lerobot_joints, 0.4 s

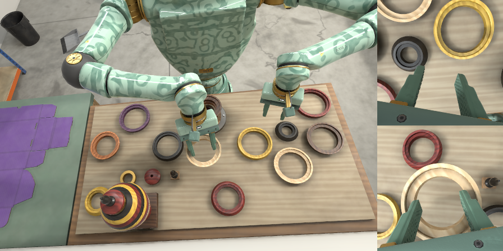R joints 106 22 -97 102 100 -90 97, 534 -37 1019, 40 9 -91, 22 -97 0, 56. L joints 106 53 -100 124 116 -97 81, 423 206 986, 11 -3 -99, -35 -94 -1, 45. Torso joints 315. Base. Camera 771 -21 1679, -43 -8 -90, 5 99 -11
{"right_j1.pos": 105.8, "right_j2.pos": 22.3, "right_j3.pos": -96.8, "right_j4.pos": 102.1, "right_j5.pos": 99.9, "right_j6.pos": -90.0, "right_j7.pos": 96.8, "right_grip.pos": 51, "left_j1.pos": 106.3, "left_j2.pos": 52.7, "left_j3.pos": -100.1, "left_j4.pos": 124.3, "left_j5.pos": 116.3, "left_j6.pos": -97.1, "left_j7.pos": 80.9, "left_grip.pos": 41, "t1.pos": 315.4, "forward.pos": 0.0, "left.pos": 0.0, "turn_left.pos": 0.0}

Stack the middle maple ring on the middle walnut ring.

{"right_j1.pos": 106.6, "right_j2.pos": 23.9, "right_j3.pos": -96.9, "right_j4.pos": 119.4, "right_j5.pos": 98.3, "right_j6.pos": -89.7, "right_j7.pos": 99.8, "right_grip.pos": 54, "left_j1.pos": 100.3, "left_j2.pos": 66.1, "left_j3.pos": -99.1, "left_j4.pos": 119.3, "left_j5.pos": 107.7, "left_j6.pos": -91.6, "left_j7.pos": 68.8, "left_grip.pos": 41, "t1.pos": 315.5, "forward.pos": -0.1, "left.pos": -0.1, "turn_left.pos": 0.0}
